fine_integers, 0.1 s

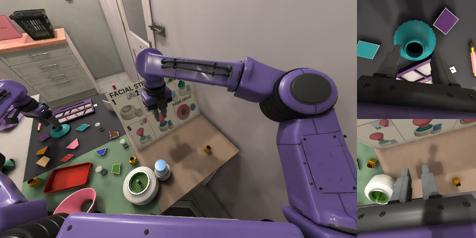R 450 91 202, 0 0 -100, 59 -81 0, 22. L 486 686 67, -1 0 -100, 11 99 -1, 55. Base. Camera 127 3 568, 64 2 -77, 4 -100 0
44973,9073,20152,29866,9742,-14,2225,48633,68613,6721,-1653,-31320,75,5547,0,0,0

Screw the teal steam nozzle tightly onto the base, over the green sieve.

44973,9070,20147,29868,9741,-19,2225,48645,68583,6647,-1655,-31330,48,5547,-2,0,1
